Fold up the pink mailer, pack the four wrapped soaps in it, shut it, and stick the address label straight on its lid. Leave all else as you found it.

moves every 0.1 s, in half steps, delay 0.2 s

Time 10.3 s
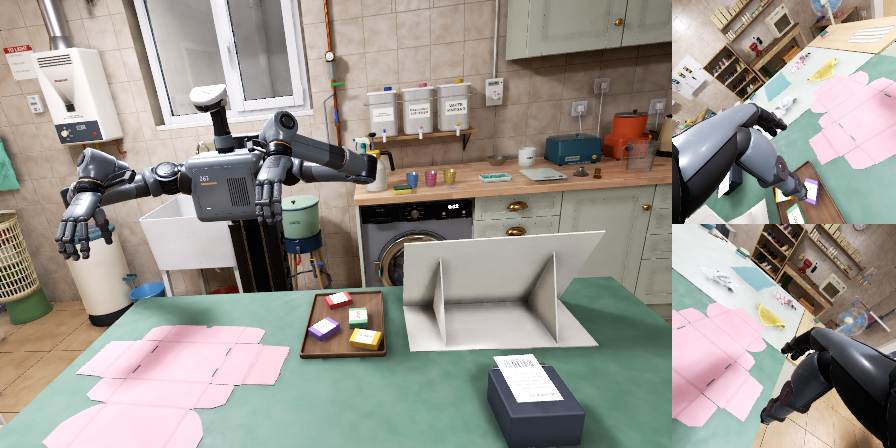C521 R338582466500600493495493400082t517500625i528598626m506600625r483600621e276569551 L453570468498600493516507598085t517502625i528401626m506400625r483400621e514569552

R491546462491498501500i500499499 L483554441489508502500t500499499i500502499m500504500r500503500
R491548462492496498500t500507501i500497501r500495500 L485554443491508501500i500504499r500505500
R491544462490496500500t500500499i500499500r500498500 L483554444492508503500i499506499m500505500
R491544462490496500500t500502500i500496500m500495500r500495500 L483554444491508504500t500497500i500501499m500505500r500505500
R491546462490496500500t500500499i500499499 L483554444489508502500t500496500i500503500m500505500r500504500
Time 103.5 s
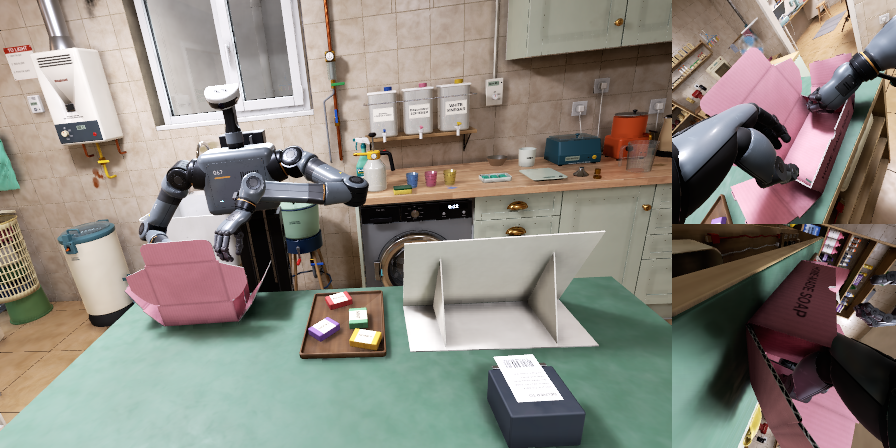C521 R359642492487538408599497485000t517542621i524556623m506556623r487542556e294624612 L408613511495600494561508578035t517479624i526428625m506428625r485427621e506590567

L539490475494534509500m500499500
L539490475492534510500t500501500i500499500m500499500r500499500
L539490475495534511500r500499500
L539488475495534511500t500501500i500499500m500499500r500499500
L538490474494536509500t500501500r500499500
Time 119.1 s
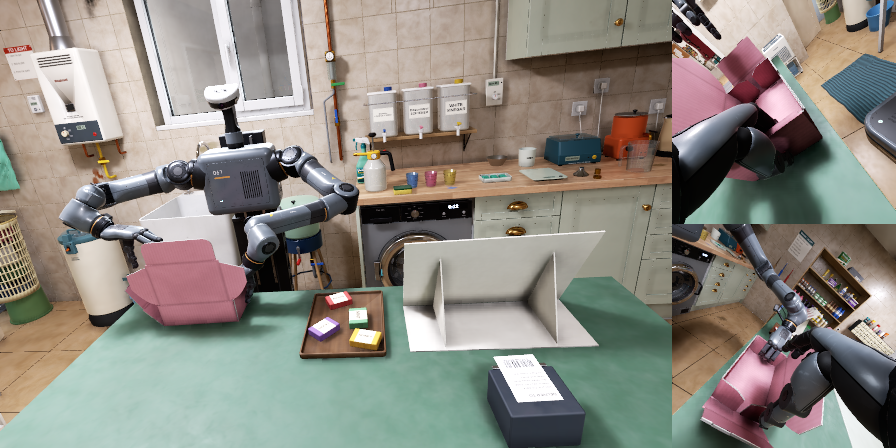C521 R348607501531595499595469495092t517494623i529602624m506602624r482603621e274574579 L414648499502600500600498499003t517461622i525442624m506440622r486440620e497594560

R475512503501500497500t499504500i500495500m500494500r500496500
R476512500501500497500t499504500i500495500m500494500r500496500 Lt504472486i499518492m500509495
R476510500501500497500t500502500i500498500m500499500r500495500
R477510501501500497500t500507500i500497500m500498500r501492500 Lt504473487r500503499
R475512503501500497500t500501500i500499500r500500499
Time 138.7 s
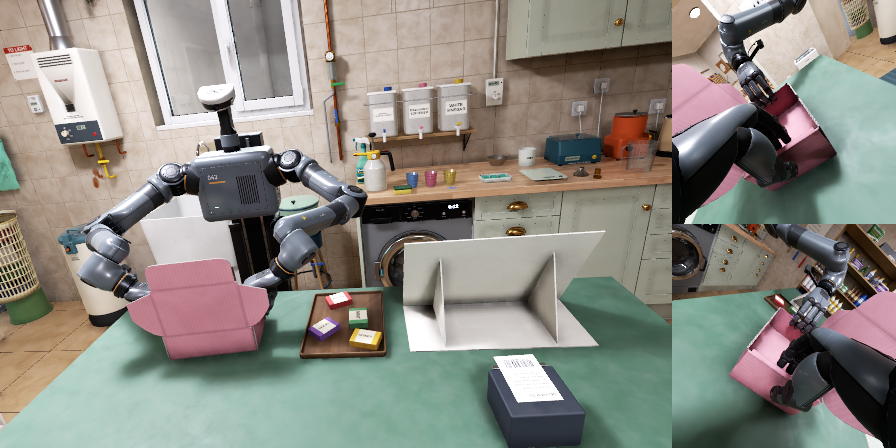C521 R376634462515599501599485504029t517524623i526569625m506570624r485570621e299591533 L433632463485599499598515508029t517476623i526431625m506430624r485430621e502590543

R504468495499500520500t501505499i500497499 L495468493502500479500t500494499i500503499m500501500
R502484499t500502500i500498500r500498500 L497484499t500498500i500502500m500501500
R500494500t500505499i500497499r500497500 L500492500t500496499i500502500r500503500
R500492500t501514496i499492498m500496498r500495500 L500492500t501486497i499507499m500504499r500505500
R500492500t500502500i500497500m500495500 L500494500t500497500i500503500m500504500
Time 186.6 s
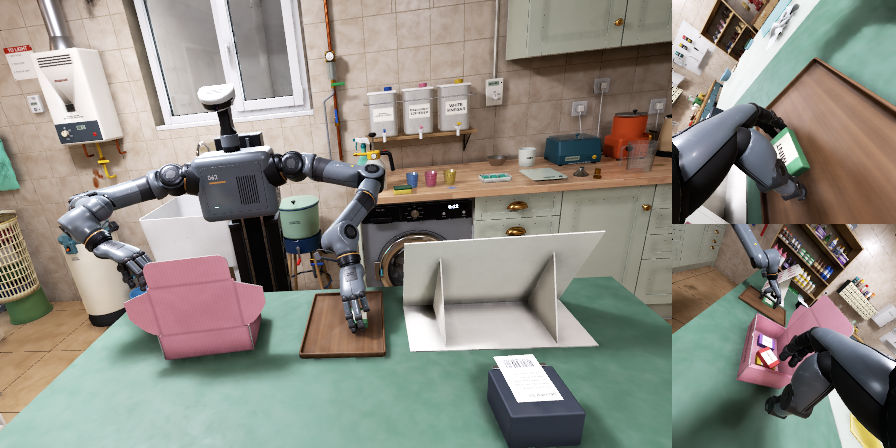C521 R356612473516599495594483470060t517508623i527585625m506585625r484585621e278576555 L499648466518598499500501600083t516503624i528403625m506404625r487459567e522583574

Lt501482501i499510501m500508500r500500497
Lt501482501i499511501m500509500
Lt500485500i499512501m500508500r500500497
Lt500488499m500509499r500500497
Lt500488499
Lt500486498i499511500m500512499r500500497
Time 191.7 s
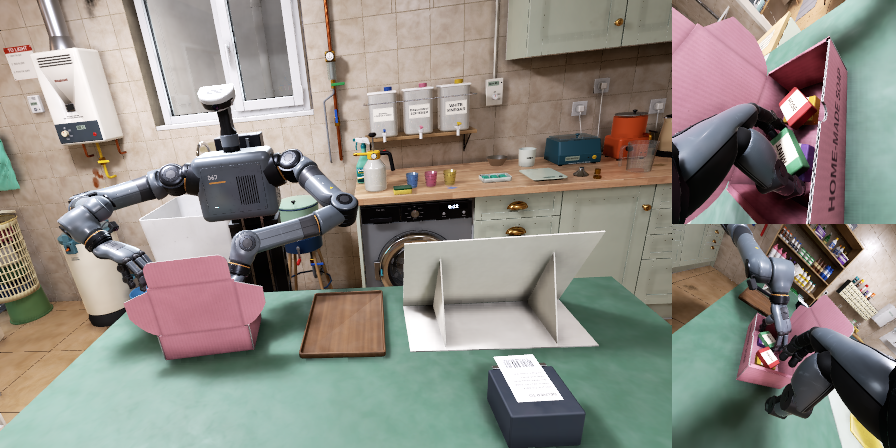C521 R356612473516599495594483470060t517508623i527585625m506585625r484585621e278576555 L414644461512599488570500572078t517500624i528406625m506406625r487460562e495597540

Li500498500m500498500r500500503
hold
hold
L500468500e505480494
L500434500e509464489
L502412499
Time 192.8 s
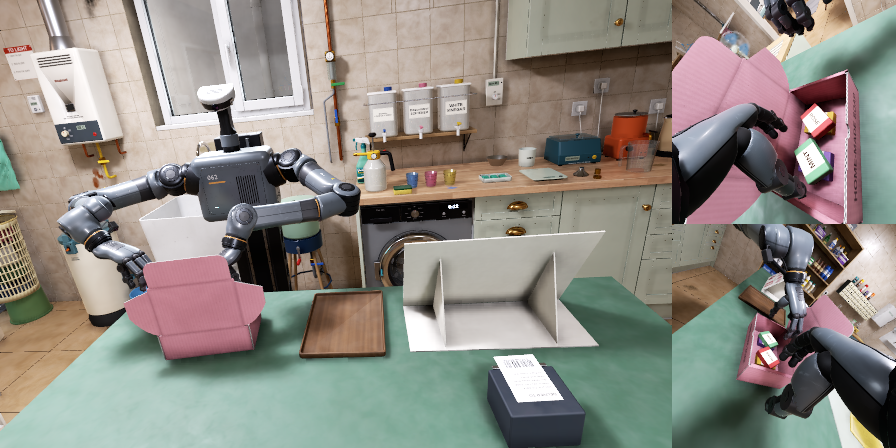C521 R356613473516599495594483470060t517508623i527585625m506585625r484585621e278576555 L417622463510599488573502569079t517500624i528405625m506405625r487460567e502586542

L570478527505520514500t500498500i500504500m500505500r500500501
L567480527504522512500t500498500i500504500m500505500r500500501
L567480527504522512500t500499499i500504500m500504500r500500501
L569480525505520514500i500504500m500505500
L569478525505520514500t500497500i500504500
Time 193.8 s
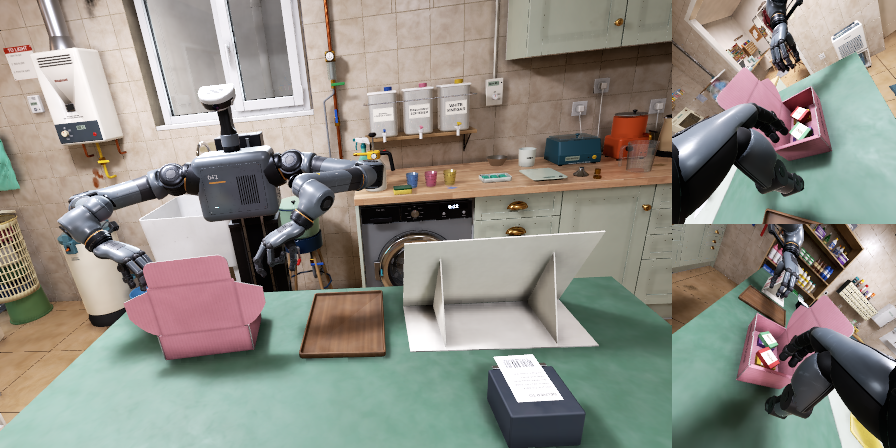C521 R356612473516599495594483470060t517508623i527585625m506585625r484585621e278576555 L449611476484598493590517539062t517492624i527413625m506415625r487460566e520576565

Lt500499500i500501500m500499500r500501500
Lt500502500m500498500r500500501
Ri500501500
Rt500495501i501507501m500504500r501494499
Rt500488501i501514501m500511501r502473489 L500500500
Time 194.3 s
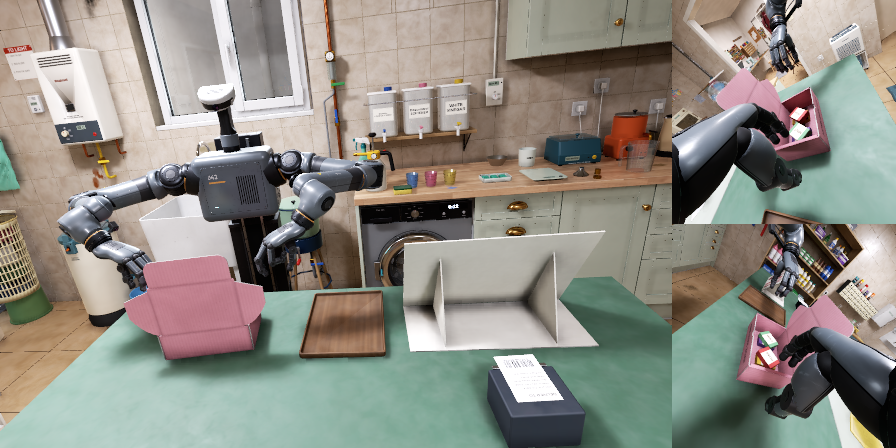C521 R356612473516599495594483470060t517508623i527585625m506585625r484585621e278576555 L449611476484599493590517540057t517490624i527416625m506416625r487460566e520576564

Rt500482499i501515500m500518500r503461470
Rt500484498i501514498m500518500r502463455
Rm500512499r501481457
Rr500494474
Rr500500491
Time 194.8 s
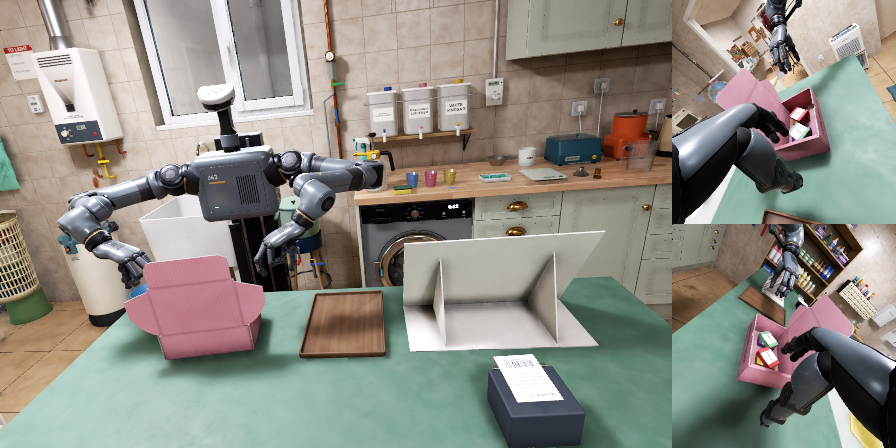C521 R356612473516599495594483470096t517490623i529603625m506604625r487542585e278576555 L449611476484599493590517540059t517491624i527415625m506415625r487460567e520576564

Rr500500497
R500498500 L500498500
R500490500e498486501 L500490500e501486502
R500474500e498470501 L500474500e501468502
R500458500e500460500 L500458500e501458502
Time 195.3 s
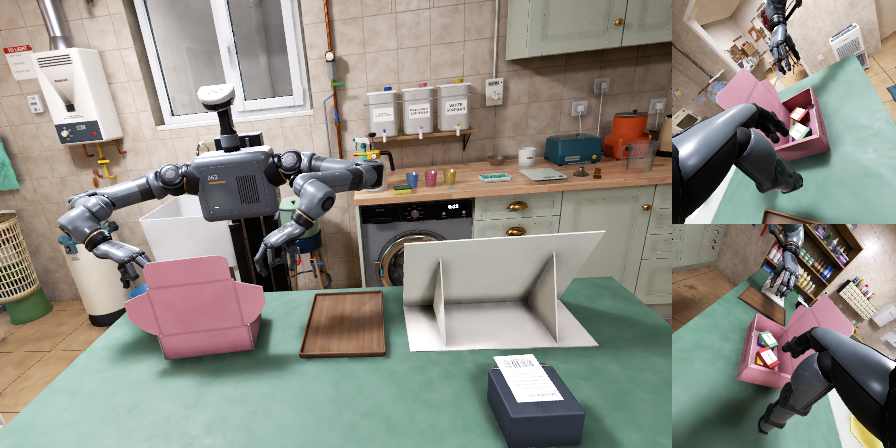C521 R356612473516599495594483470096t517488622i529604624m506607625r487540567e278576555 L449611476484599493590517540060t517491624i527415625m506415625r487460567e520576564

R501450502e500456500 L501448502e501454502
R501450502e500454500 L501450502e501454502
R500454500e498456501 L500456500e501456502
R500468500e499464503 L499470498e501464502
Re498478504 L500486500
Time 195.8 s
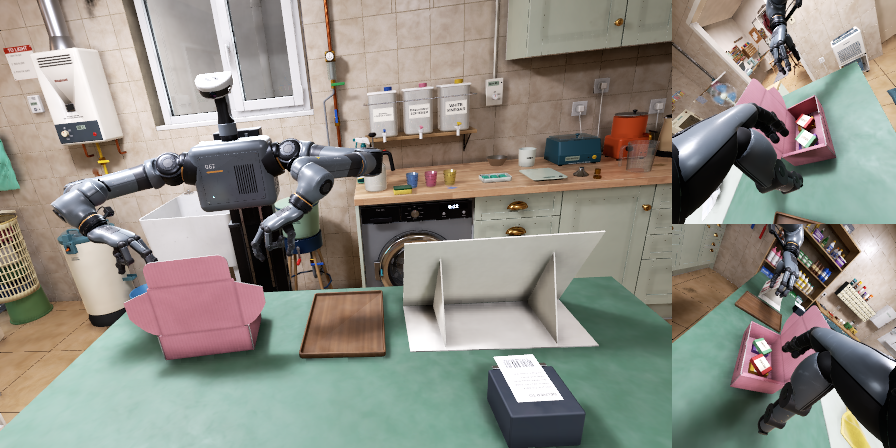C521 R356600473516599495594483470096t517488622i529604624m506607625r487540567e278565554 L449599476484599493590517540060t517491624i527415625m506415625r487460567e520565564

hold
hold
hold
hold
hold
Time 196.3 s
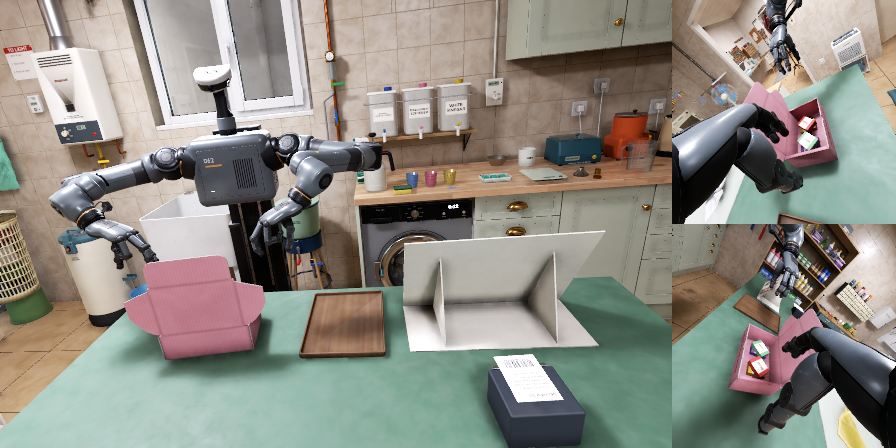C521 R356597473516599495594483470096t517488622i529604624m506607625r487540567e278560555 L449596476484599493590517540060t517491624i527415625m506415625r487460567e520560564

hold
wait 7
R509492499499510498500t500505502i500496501m500495500 L486518497497506499500t500499500m500501500
R517488496498518497500t500508502 L472536495497510495500t500494500i500502500m500503500r500500499
R519486496495520496500t500503501m500495500 L468542493497514495500t500498500m500502500r500501500
R519486496495522496500t500505501i500499499m500495500 L468542493497514495500t500496500i500504500m500505500r500501500
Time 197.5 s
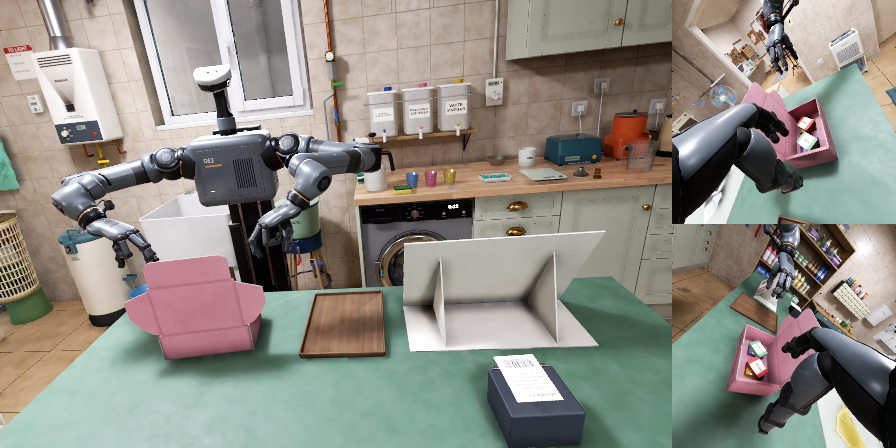C521 R358596473517598494592482466096t517489623i529601625m506605625r487540567e278560555 L447599475485599493591517537059t517491624i527415625m506416625r487460567e520561564

R519486496497522495500i500501498m500495500 L468542493495514493500t500496500i500505500m500505500r500500501
R519486496497520495500t500502500i500502498m500495500 L469540494495514493500m500505500
R521486495495520496500t500503499m500495500 L469540494497514495500t500496500i500505500m500505500
R521486495495522496500t500503499i500499499m500495500 L468542493497512495500t500496500i500505500m500505500
R519486496497522495500t500504500i500495500m500495500 L470542492497512495500i500505500m500505500
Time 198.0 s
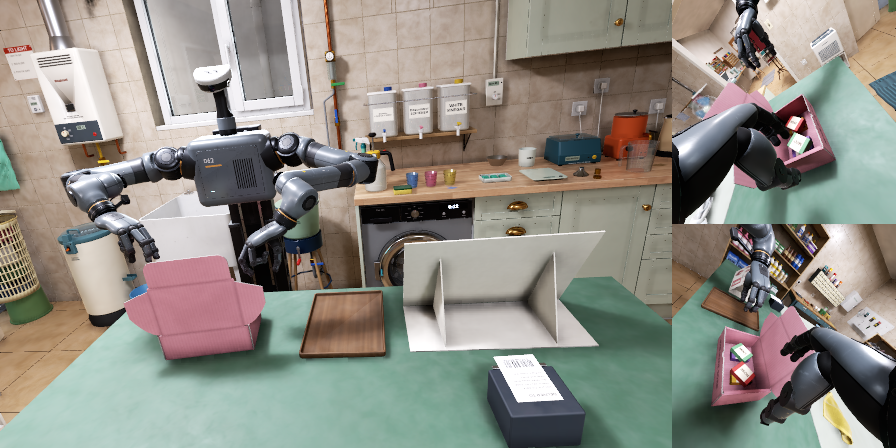C521 R364592471518597486582477447084t517496624i528597625m506596625r487540567e276557557 L438611473490599491597512523046t517484624i526421625m506423625r487460567e514570555

R520488498495520493500t500505500m500495500 L469542494497514495500t500496500i499506500m500505500
R520486498495520493500t500506500i500495500m500495500 L469542494495514496500t500496500i499505500m500504500
R522486497497522495500i500495500m500495500 L471540493495512496500t500496500
R521486495495522496500t500505500i500495500m500495500 L482524498498508497500t500497499i500502499r500500499
R521488495495520496500t500505500i500495500m500495500 Lt500490498i500506499m500505499r500500497
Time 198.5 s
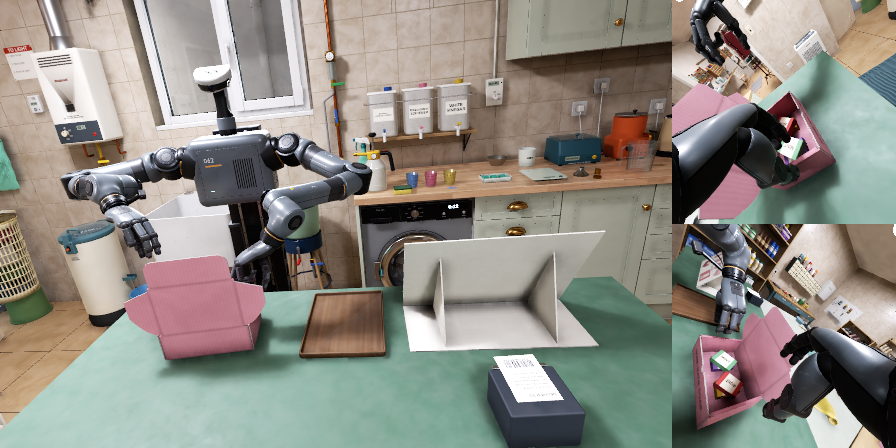C521 R368589470519596479570472434071t517503624i528591625m506589625r487540567e277558557 L431622471492599489599509512034t517479624i526429625m506429625r487460567e508575550

R522488497497520495500t500505500i500495500m500496500 Lt500498500i500502500m500501500r500500499
R520486498497522495500t500505500i500495500m500495500 Lt500493499i500504500m500503499r500500499
R519484496495522496500t500505500i500495500 Lt500504501i500497501m500498501r500500501
R521486495495520496500t500505500i500498500 Lr500500501
R522488497497520495500t501518498i499491499m500491498r500500498 Li500497500
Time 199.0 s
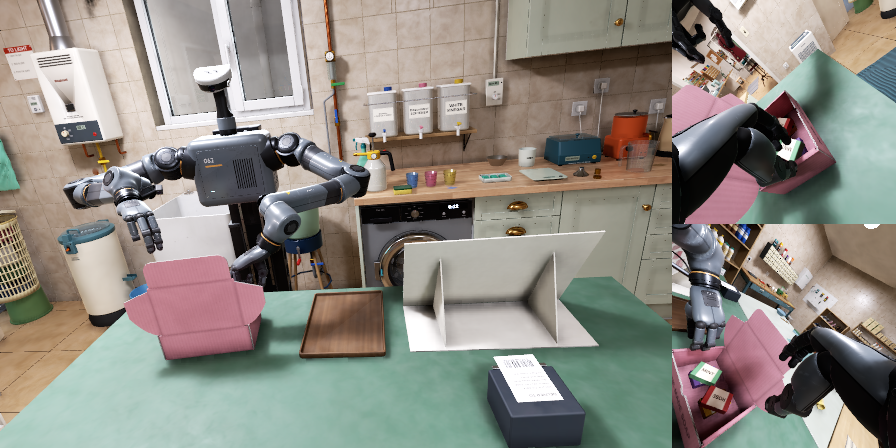C521 R374585468518594472554467423057t517510624i527584625m506582625r487540567e279565553 L429624471493599489599508509023t517473623i525433624m506432624r487460566e506577549

R523488494497522495500t500503500i500496500m500495500r500500499 Lt500502500m500499500
R532486476495526496500t500501500i500498500m500498500 L500500500
R543486456493530497500t500506499i500495500m500496500r500500499
R553488444492534498500t499500500i500498500m500499500r500500501
R557488439489536498500t500506500i500496500m500496500r500501500
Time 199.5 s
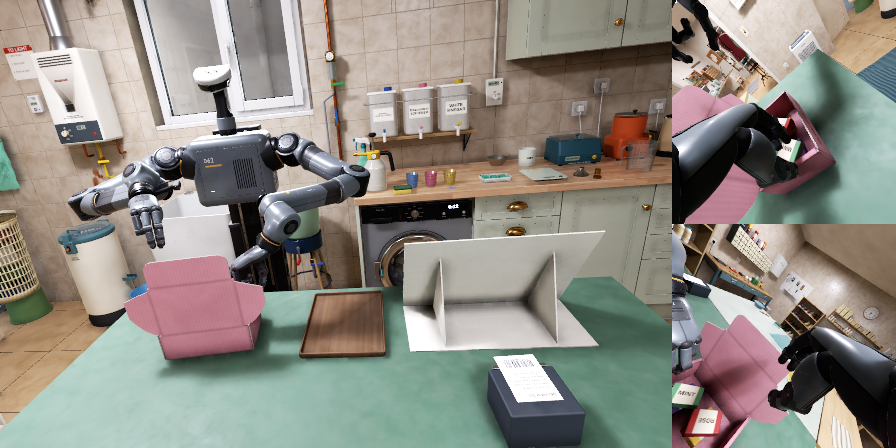C521 R382581462513592464532461413042t517519623i526577625m506576624r487540566e291574540 L429624471493599489599508509030t517477623i526430624m506430625r487460566e506577549

R558486436489536498500t499497501i500499500m500500501r500500501e596506431
R554486441492532498500e588492441
R534490464494520499500m500501500e557494466
hold
hold
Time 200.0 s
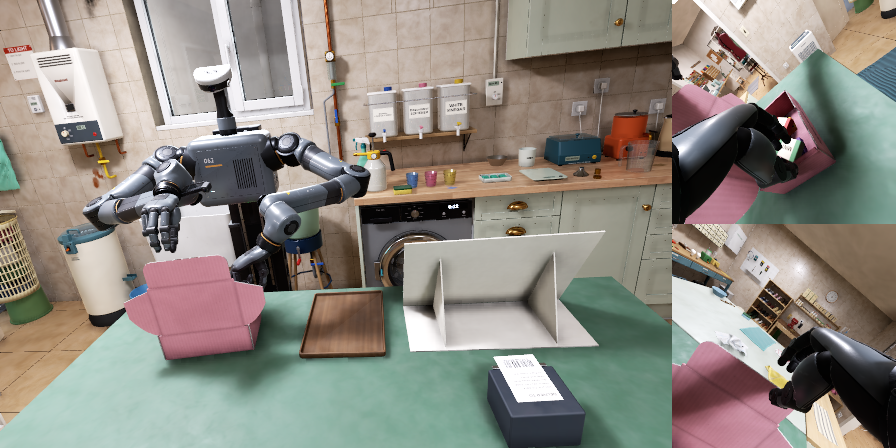C521 R395578447503589455506455411037t517520624i526574624m506574625r487540566e311576525 L429624471493599489599508509030t517477623i526430624m506430625r487460566e506576549

hold
hold
hold
R502500499 L503502498
R501500497
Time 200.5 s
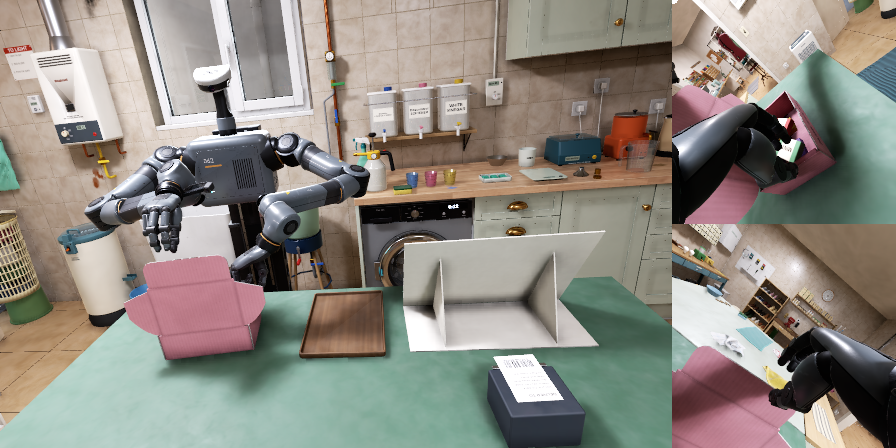C521 R395578447503589454505454411038t517520624i526574624m506574624r487540566e313576524 L429624471493599489599508509030t517477623i526430624m506430625r487460566e506577549

hold
hold
hold
hold
R501516502t500503500m500499500 L501526502t500498500m500501500e499504503
R500530500t501510498i500496499m500496499r500500499 L502552503t500492499i500504500m500504499r500500499e498510504
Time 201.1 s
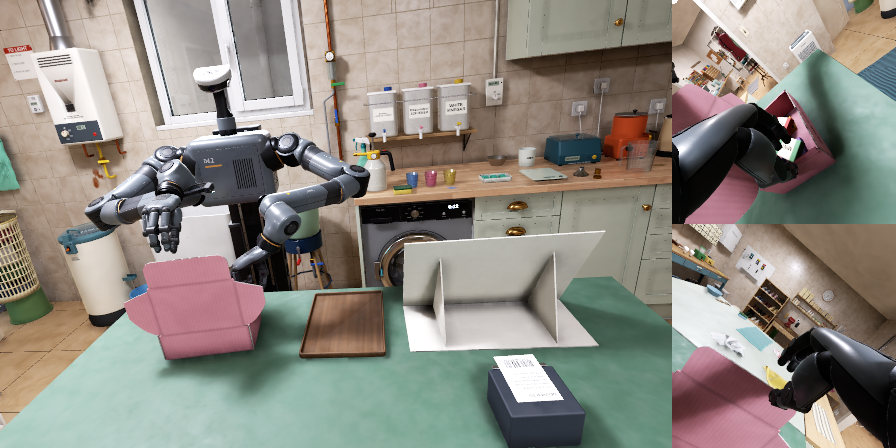C521 R395578446503589454505454411038t517520624i526574624m506574624r487540566e313576524 L429624471493599489599508509030t517477623i526430624m506430625r487460566e506577549

R500538500t500503500i500496500m500496500r500500501 L502562503t500498500i500501500m500501500r500500501e495520506
R502536499497500499500t501508498m500496499r500500499 L504556502t501490498i500505499m500505498r500500498
R502536499t500499501i500500501m500499501r500500501 L504534502t500501500i500502500m500502500r500500501
R500532500t500501500i500500501m500499500 L501512502t500496499m500502499r500499500
R501520502t501511498i500494499m500494499r500500499 Lt501487496i499507498m500507498r500500498
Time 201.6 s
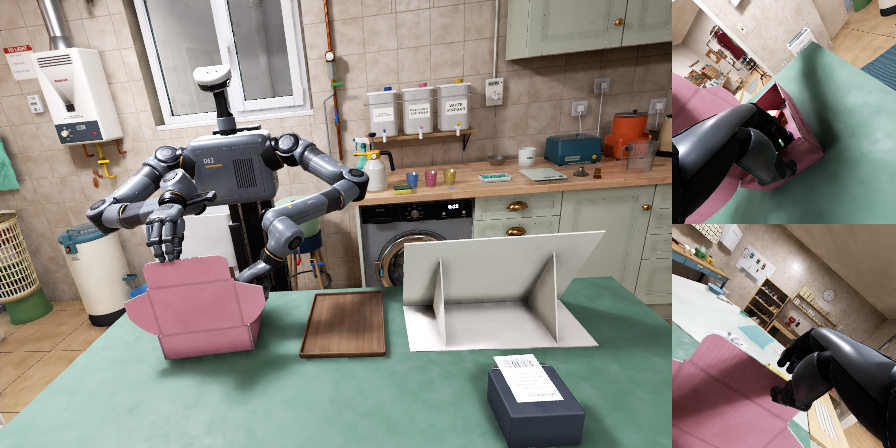C521 R395585446503589454505454412028t517525623i526570624m506570624r487540567e313579525 L430636471493599489599508509023t517472623i525433624m506433624r487460566e505580549

Rt500499500i500497500m500498500r500500501 Lt500502501i500500501m500500501r500500501
Rt500507499i500495499m500496499r500500499 L500498500t501492498i500505499m500504499r500500499
Rt499496501i500499500m500500501r500500501 Lt501485495i499508498m500508497r500500497
Rt500500501r500500499 Lt503474489i499515495m500514494r500500497
Rt501508498i500495499m500496499r500500498 Lt502479491r500500497
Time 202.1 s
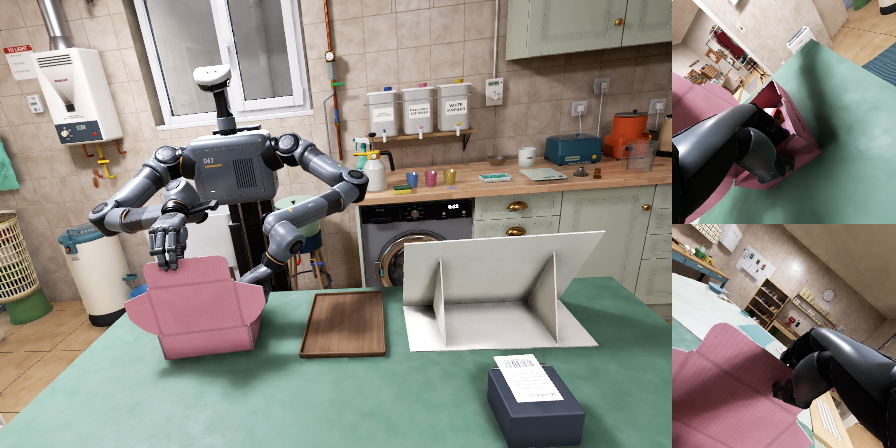C521 R396590446503588453505453412020t517530623i525567624m506567624r487540567e313581526 L430638471493599489599508509013t518466622i525437624m506437624r487460566e505581550

Rt500501500i500499500m500499500r500501500 Lt502482492r500500497
Rt500508498i500496499m500495499r500500499 Lt503481492
Rt499495502i500502501m500501501r500500502 Lt503479491i499512496m500512495r500500497
Rt500506499i500497500m500496499r500500499 Li499513496m500513495r500499497
Rt500495502i500501501m500500501r500500501
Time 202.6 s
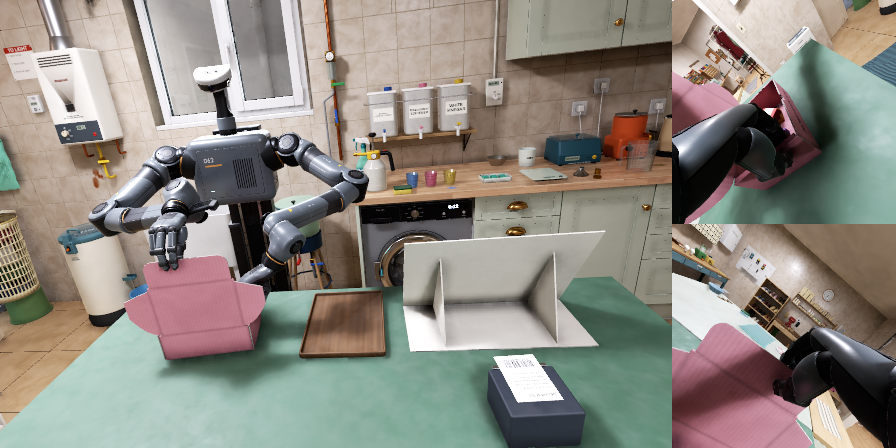C521 R396590446503588453505453412011t517535622i525563624m506563624r487541566e313581526 L430638471493599489599508509004t517461621i525441623m506440623r487460561e505581550

Rt500503500i500499500m500498500
Rt501511496i500494498m500494498r500500498 Lt503477490i499513495m500514494r500499498
Rt500501500i500499500m500499500r500500501
Rt501508498i500495499m500496499r500500499
Rt502514495i499493498m500493497r500500497
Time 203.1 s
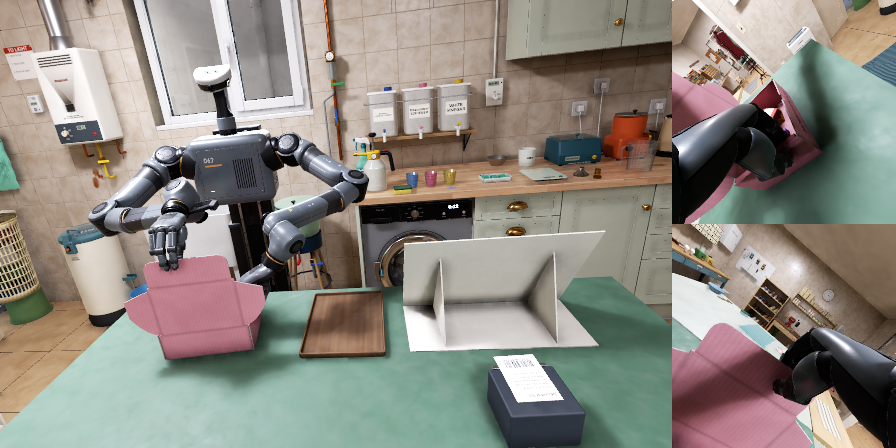C521 R396590446503588453505453412003t517540621i525560623m506559623r487540565e313581526 L430638471493599489599508509004t517461621i525441624m506440624r487458557e505581550

Rt503526488i499486495m500487494r500500497
Rt503523488r500500497 L500502500
Rt503522489i499487495m500487494r500500497 L500508500
L500514500
Rt504522489r500500497
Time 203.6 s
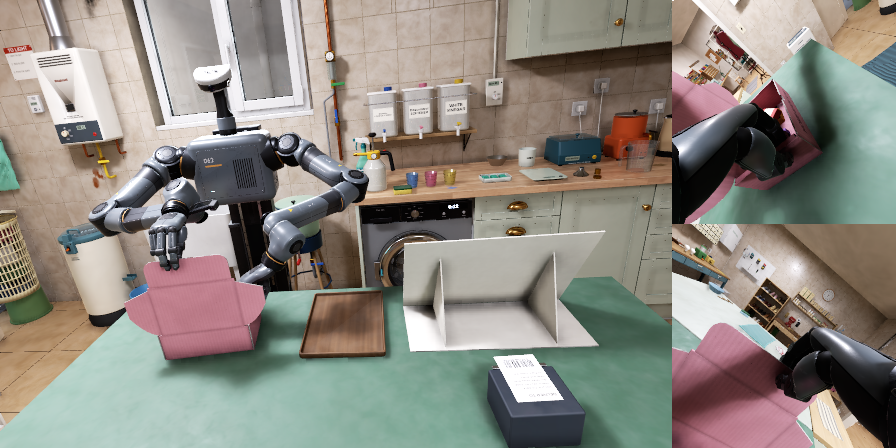C521 R396590446503588453505453412000t517543621i524558623m506558623r487540563e313581526 L430638471493599489599508509004t517461621i525441624m506440624r486458556e505581550

Ri499487495r500501497
hold
hold
Rr500501498
hold
R499498496
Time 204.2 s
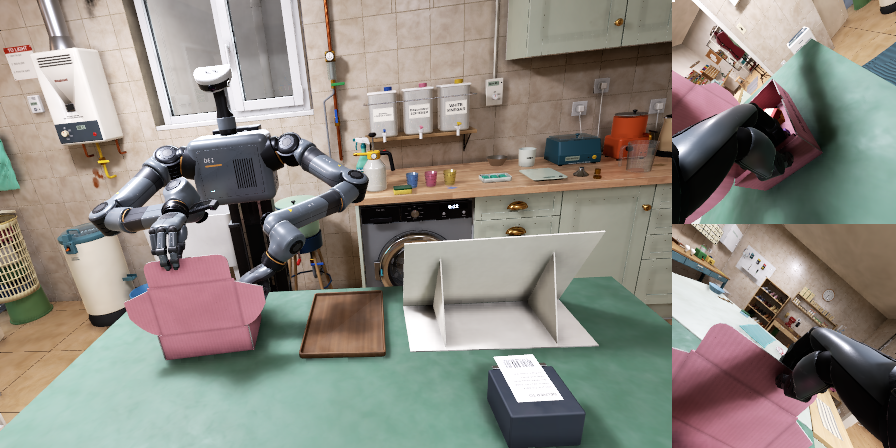C521 R396590446503588453505453412000t517543621i524557624m506557623r487542557e313581526 L430638471493599488599508509003t517461621i525441624m506440624r486458556e505581550

hold
Lt504477489m500514493r500499500
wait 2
R498502511484502499500
R495504525469502497500
R497508527462500497500
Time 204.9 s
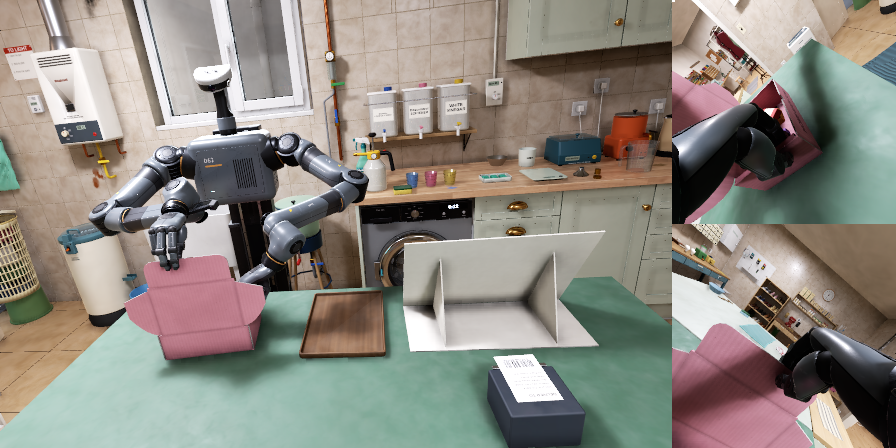C521 R396590447503586449504449414000t517543621i524557624m506557623r486542556e312582527 L430638471493599488599508509003t517461621i525441624m506440624r486457556e505581550

R498510518462500497500e482520522
R500512514462500497500
R499516513462500497500
R500524514463500499500
R499532513463500499500
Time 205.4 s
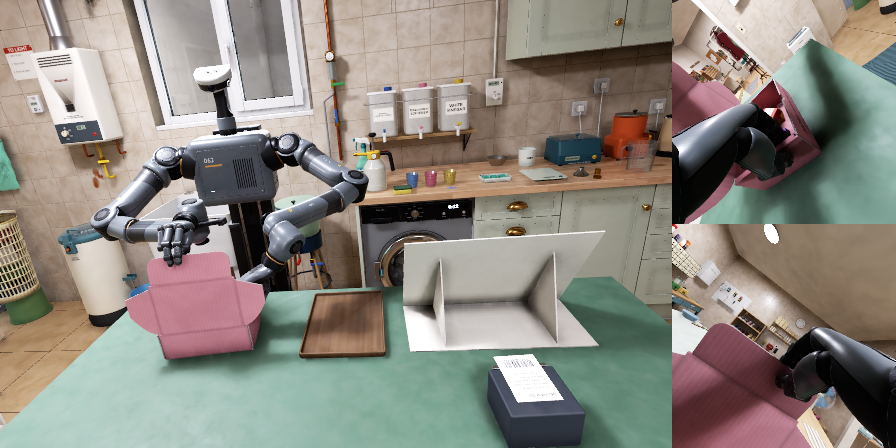C521 R395591452504563423503422437000t517543621i524558624m506558624r486542556e307589534 L430638471493599488599508509003t517461621i525441624m506440624r486457556e505581550

R500540510464498498500
R500548507464498498500t503521490i499485494m500486493r500501500e507518510
R500554500464500498500e515516504
R501558494466500499500e523518499
R503562486473500499500
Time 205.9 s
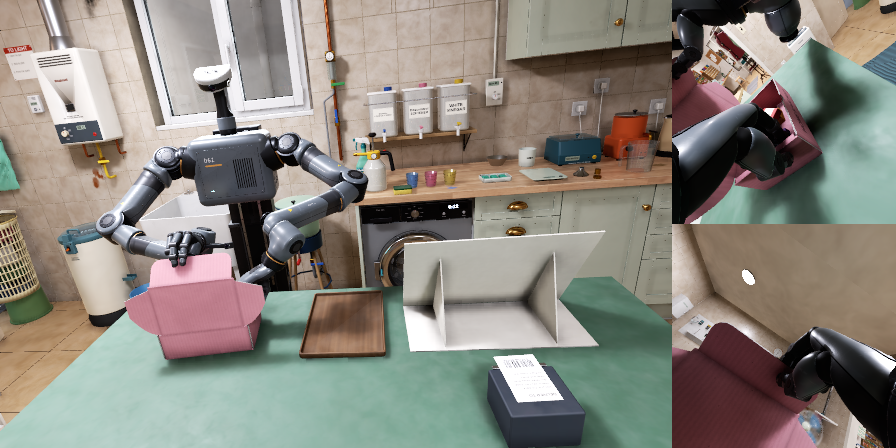C521 R395597456505532405501405468000t517545620i525558624m506558624r486543556e308594538 L430638471493599488599508509003t517461621i525441624m506440624r486457556e505581549

R502558482484500499500t504518492i499487495m500488494
R502534489497500499500t503515493i499490496m500490495
R501508502507500500500t502511496i499493498m500493498
R500492507513500501500t501505498i500498499m500498499
R500490507513500501500t500501499i500501500m500501500
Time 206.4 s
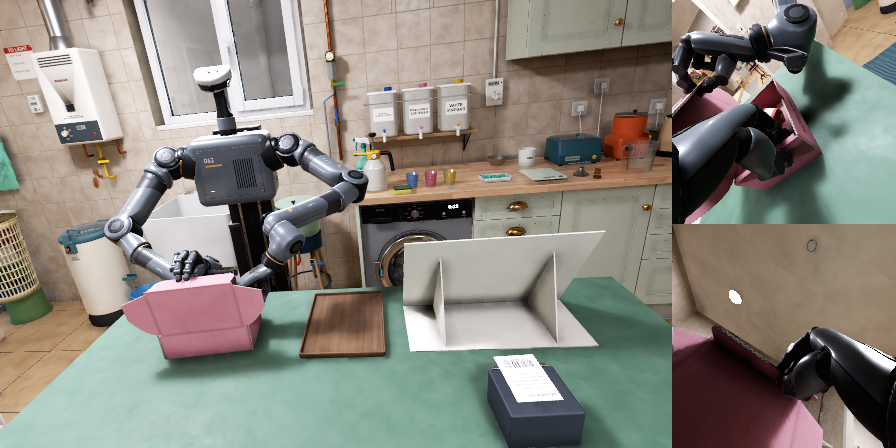C521 R395605454505518402501402482000t517542622i524557623m506557623r486543556e313597537 L430638471493599488599508509003t517461621i525441624m506440624r486457556e505581550

R502488506511500502500t500500499i500502500m500502500
R502488506511500502500t500501499i500501500m500501500
R500488507511500502500 Lt505477489
R498486508510502500500t500497500i500503500m500503500
R498484508513502501500t500489501i501508500m500508500r500498504
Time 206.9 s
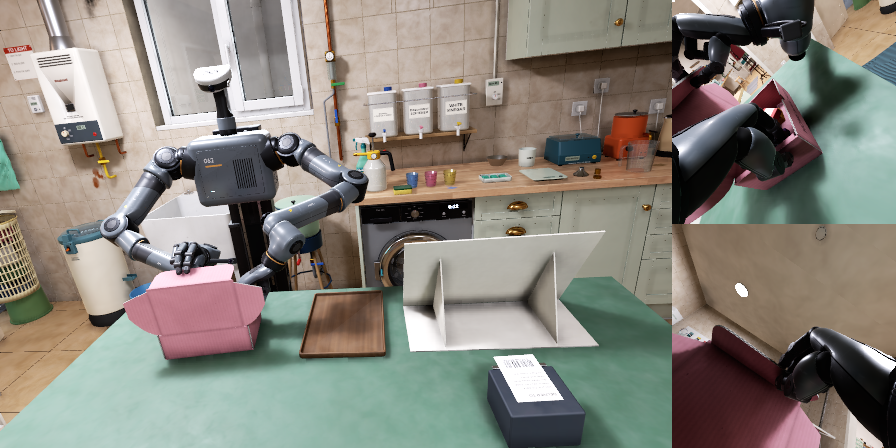C521 R395601458506527404502404473002t517541621i525559624m506559623r486543556e309596539 L430638471493599488599508509003t517461621i525441624m506440624r486457556e505581550

R500484510517502500500t500491502i501506501m500506501r500499505
R499486513517500500500t500488502i501509501m500509501r500498506
R499484513517500500500i500504501m500504501r500499505e488492501
R498482518518500502500t500492500i501505500m500505500r500499505e488490501
R498478526518500502500t500496500i500501500m500501500
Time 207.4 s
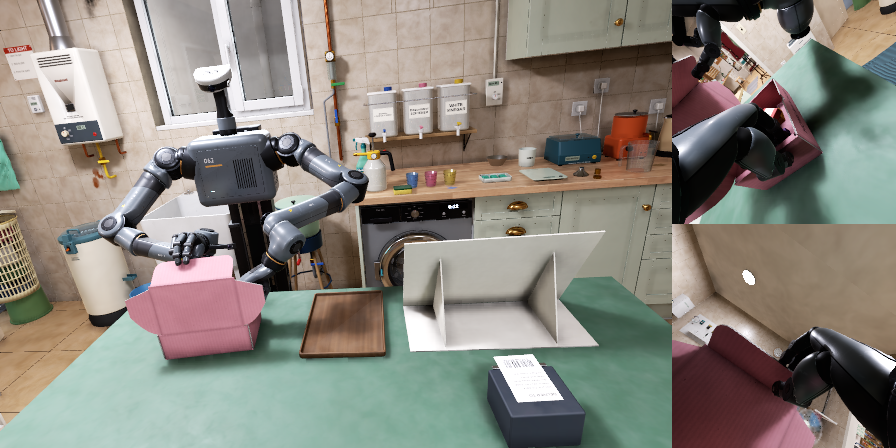C521 R395597461505540409502408460022t517530623i525569625m506568624r487541562e306595540 L430638471493599488599508509003t518461621i525441624m506440624r486457556e505581550

R498470540521500502500t500494500i500504500m500504500
R497464548523500501500i500501500m500502500r500500501
R498476533516500501500i500501500
R500492510
hold
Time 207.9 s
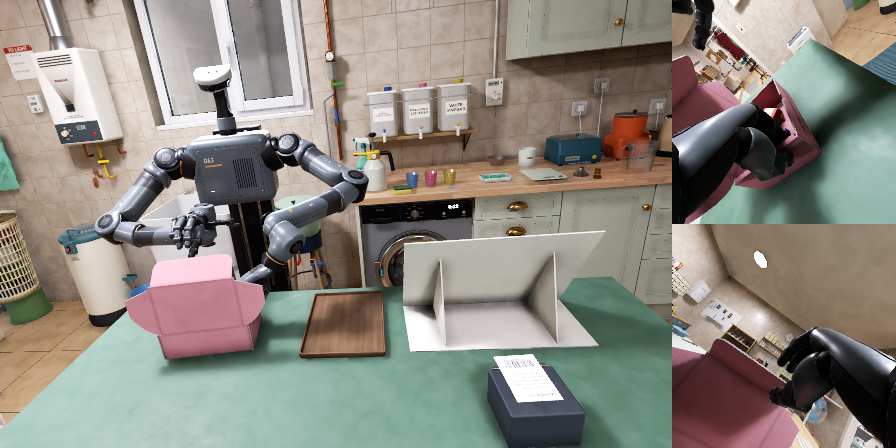C521 R394590472505557418503418443034t517522623i526573625m506573624r487541566e303594542 L430638471493599488599508509003t518461621i525441624m506440624r486457556e505581550

hold
hold
hold
R476506500509494489500e465484519
R451512502520486479500e430470543 L501510502t504482493i499510497m500511495
R440514505523482474500e416458558 Lt501494498i500503499m500504498
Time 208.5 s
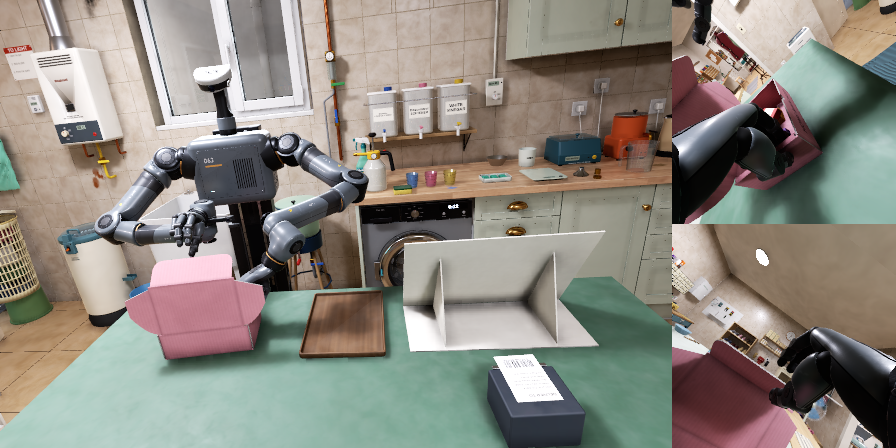C521 R392590472508559420502419441035t517521623i526572625m506573624r487541566e300593543 L430638471493599488599508509003t518461621i525441624m506440624r486457556e505581550

R440514505523482474500 L501508502t500501500i500499500m500499500
R441514507523482477500 Lt500501500m500499500
R444514507523484477500 L503506501
R444514507523484477500 L500502500
R441516507523482474500 L500496500t500503500i500497500m500498500
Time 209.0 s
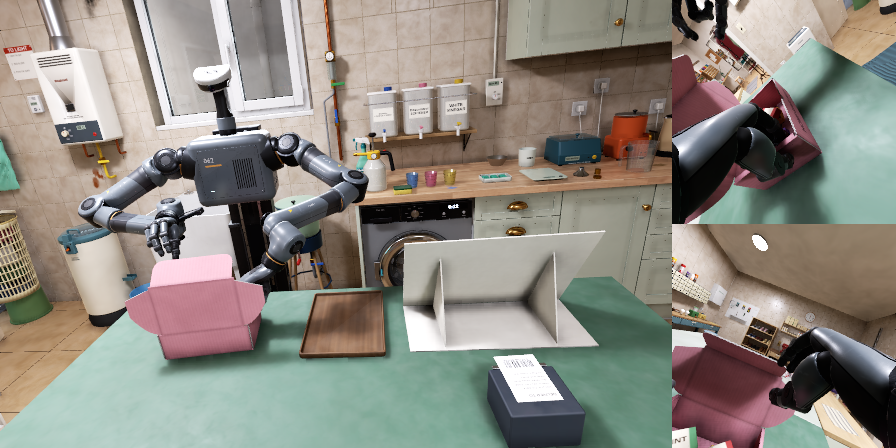C521 R377594475535570437496434425035t517521623i526572625m506573624r487541566e280579561 L430638471493599489599508509008t517463622i525439624m506438624r486457556e505581550

R444516507523482474500e463428562 L499476503t500509501i501493500m500494500r500502504
R445516504523484477500e474444557 L501456504t500508501i500495500m500495500r500501505
R450518491523486474500e488480542 L502446506t500510501i501493500m500493500r500501505
R457522476524488471500 L503448505502498499500t499505501i500498500m500498500r500501505
R461524464522490472500 L509464499511488502500t499505501i500497500m500497500r500501505
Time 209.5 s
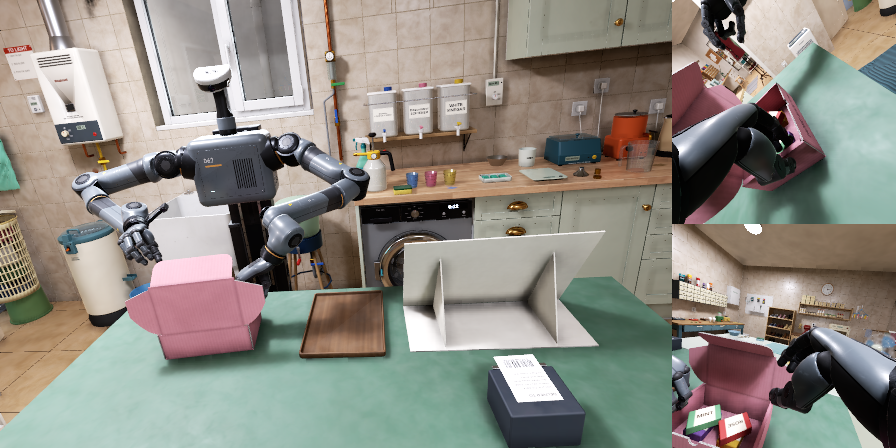C521 R363599477560569460494454412035t517521623i526572625m506573624r487541566e271565577 L430630472493599489599508509022t517471623i525433624m506432624r487458561e507578550

R463524457522492472500 L517480493519476506500t500504500i500498500r500501504
R464526455524492471500 L523486491523472508500t500503500
R465526456524492471500 L527488493525472507500i500498500m500498500r500500501
R465526456522492472500 L527488493523472506500r500500501
R467524455522492472500 L525486495523472506500t500501500i500499500
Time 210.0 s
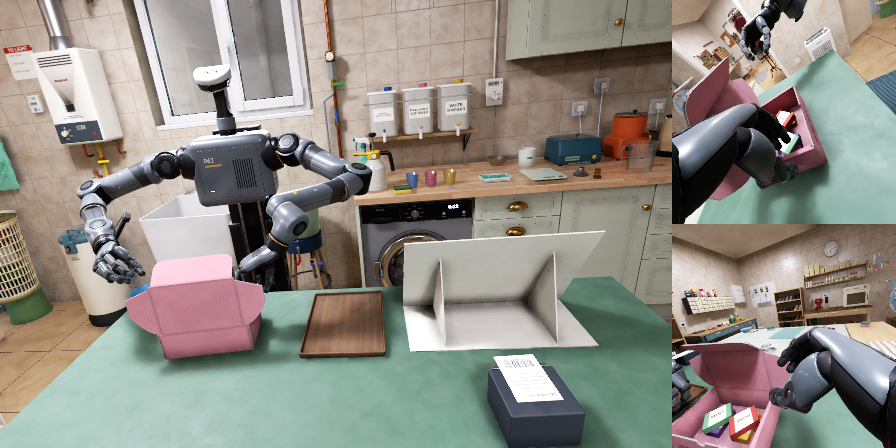C521 R353605466580556480493476403035t517521623i526572625m506573624r487541566e273573575 L435624472489599504595509530031t517477623i526429624m506429624r487459566e509575551

R473524451522494472500 L524486493523472508500
R483526441520498476500 L524488493523472508500t500502500i500499500m500499500
R505526423516502481500 L525490495523472506500
R521522415514504485500 L528488495523472506500i500499500
R521512442509504492500 L527488493523472508500
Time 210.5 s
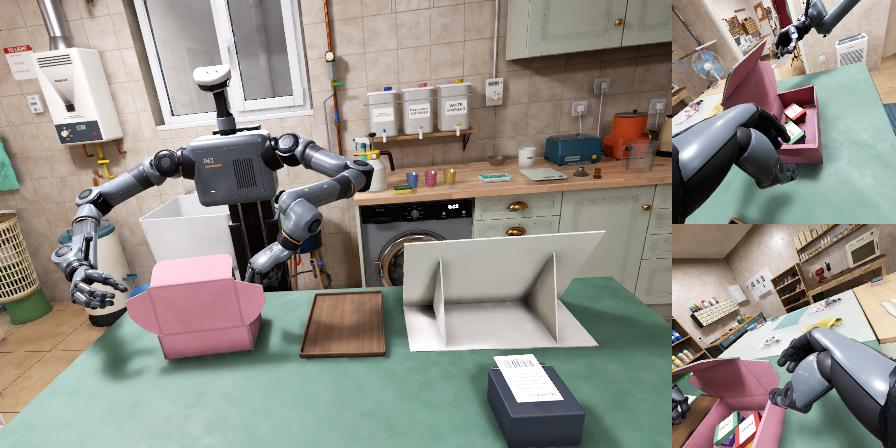C521 R348611451592537492493496400035t517521623i526572625m506573624r487541566e279578561 L441620471480596521583505555034t517479623i526428624m506428624r487459567e510573552

L525488495521472510500e509486506
L524488496517472515500
L521490495511474519500
L520496494510474522500
L520498491510472522500
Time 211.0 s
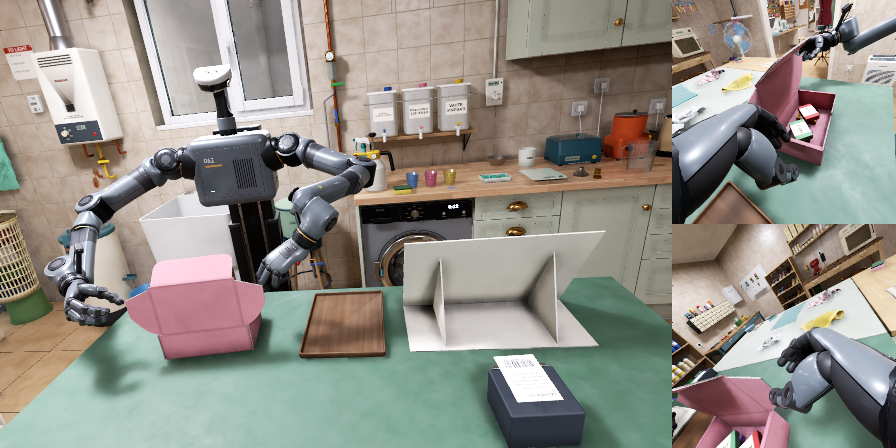C521 R351613444594534492492500400035t517521623i526572625m506573624r487541566e283580554 L447617469464588530567502574035t517479623i526427624m506427624r487459567e512571554

L520498491510472525500
L520496494509472523500
L520494494509472523500
L518494495509472523500
L518496495509474523500
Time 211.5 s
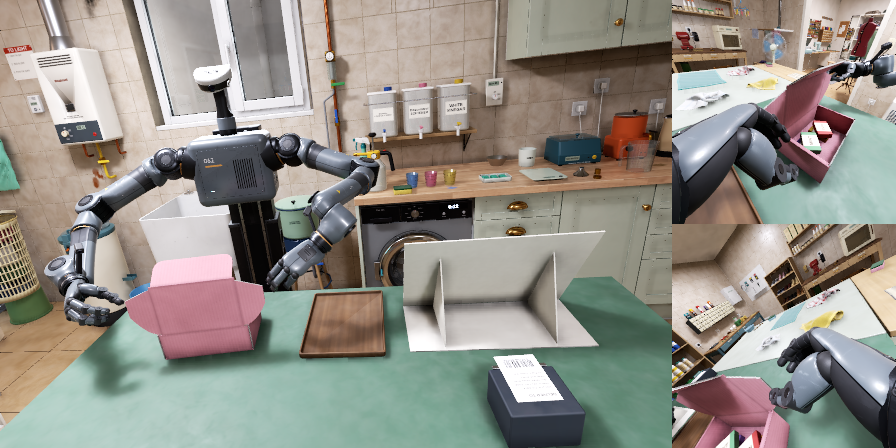C521 R351613444594534492492500400035t517521623i526572625m506573624r487541566e283580555 L452615466436573524542507590035t517479623i526427624m506427624r487459567e516574562

L517496493509474523500
L520496494510472525500
L518496495510472525500
L518496495509472523500e509496523
L517496493510472522500e509492520
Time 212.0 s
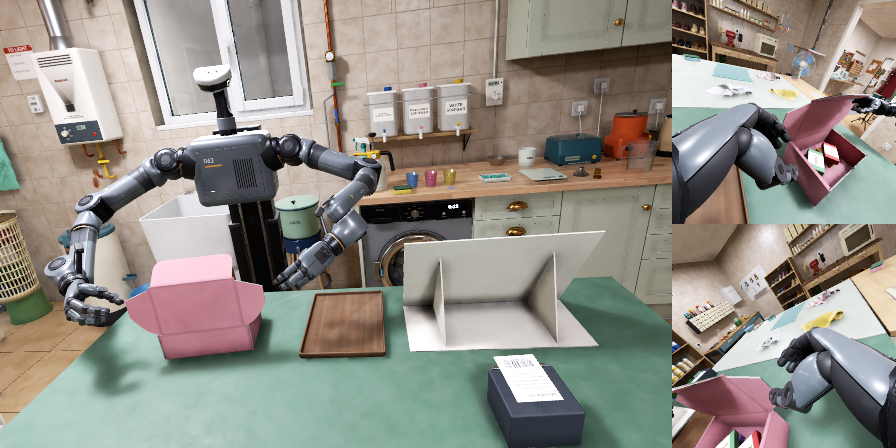C521 R351613444594534492492500400035t517521623i526572625m506573624r487541566e283580555 L456613464417555511516505599035t517479623i526427624m506427624r487459567e518576569

L512496482508472522500
L504498468505472521500
L493500441503468518500
L484500424499468513500
L485498447497480507500
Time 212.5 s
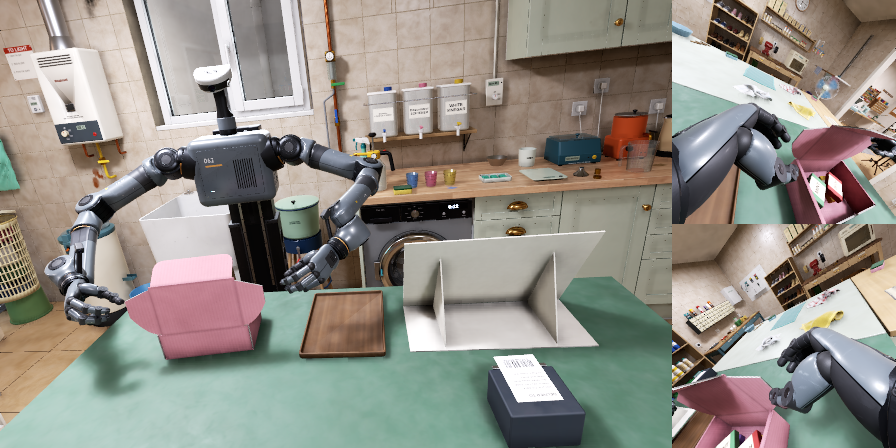C521 R351612444594534492492500400035t517521623i526572625m506573624r487541566e283580555 L459611458408539493492500600035t517479623i526427624m506427624r487459567e519576572

L494500480
L499500498500498500500
hold
L501498502
hold
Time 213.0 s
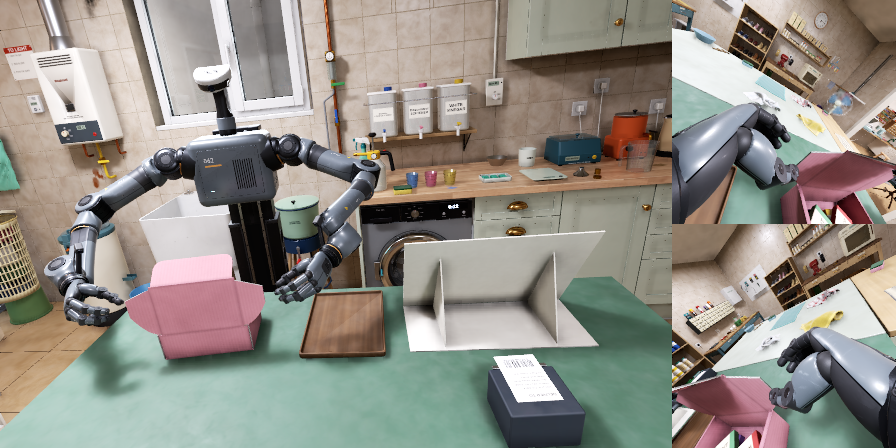C521 R351613444594534492492500400035t517521623i526572625m506573624r487541566e283580555 L456611448408534481480500598035t517479623i526427624m506427624r487459567e517577566

hold
R498500501
R498500501 L498500501
hold
hold
